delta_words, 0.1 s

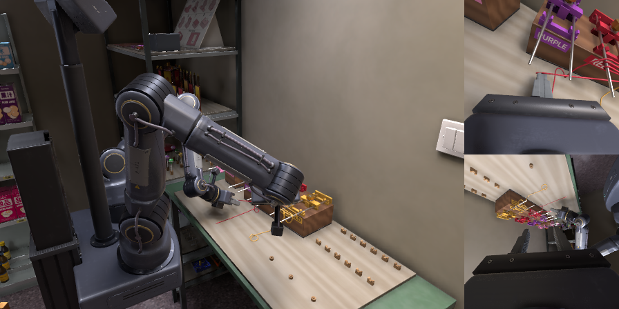R 92 440 763, -3 62 79, -100 1 -4, 50. L 5 676 1151, 67 58 47, 69 -25 -68, 0. Base. Camera 1522, -1 37 93, 100 2 0

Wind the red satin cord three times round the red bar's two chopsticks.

R away 1 L left 13 down 1 away 19 tipaway 0 B500500500
